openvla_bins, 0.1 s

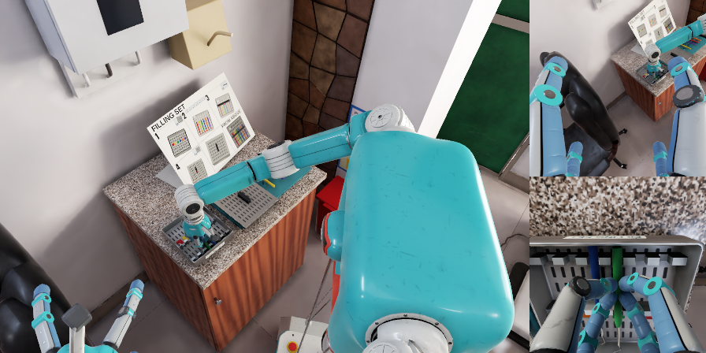R -209 207 1168, 2 66 75, -100 2 2, 8, tips 0 -10 122, 11 0 122, 0 11 122, -10 0 122. L -215 188 439, -32 -23 92, 75 -65 10, 126, tips 0 73 123, 73 0 123, 0 -73 123, -73 0 123. Base. Camera 1792, 1 -68 -74

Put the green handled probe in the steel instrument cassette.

128 129 129 128 128 128 0 128 128 128 128 128 128 128 128 128 128 128 128 128 128 128 128 128 128 255 128 128 128 128 128 128 128 128 128 128 128 128 128 128 128
